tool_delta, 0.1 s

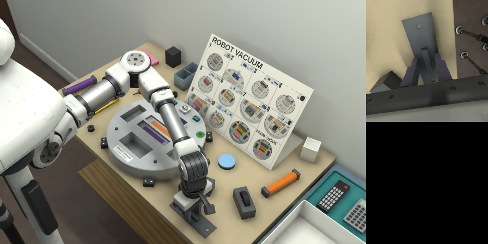R 26 1086 675, 0 100 0, -72 0 -69, 32. Base. Camera 1906, 0 72 70, 100 0 0

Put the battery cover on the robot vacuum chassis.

R500500502500500500500 B500500500
